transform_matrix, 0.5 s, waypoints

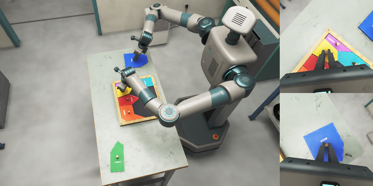R 528 -352 25, 25 -21 -94, -64 -77 0, 13. L 675 -72 42, 12 -27 -95, -69 -72 12, 13. Base. Camera 758 757 1231, -13 -54 -83, -97 22 1
right matrix: 0.722 -0.644 0.254 0.528 -0.607 -0.765 -0.214 -0.352 0.332 0.000 -0.943 0.025; gripper: 0.013
left matrix: 0.715 -0.688 0.123 0.675 -0.642 -0.716 -0.274 -0.072 0.277 0.117 -0.954 0.042; gripper: 0.013
base: 0.000 0.000 0.000

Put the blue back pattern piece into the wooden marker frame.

right matrix: 0.722 -0.644 0.254 0.529 -0.607 -0.765 -0.214 -0.352 0.332 0.000 -0.943 0.024; gripper: 0.000
left matrix: 0.723 -0.680 0.117 0.675 -0.636 -0.723 -0.270 -0.072 0.268 0.121 -0.956 0.034; gripper: 0.000
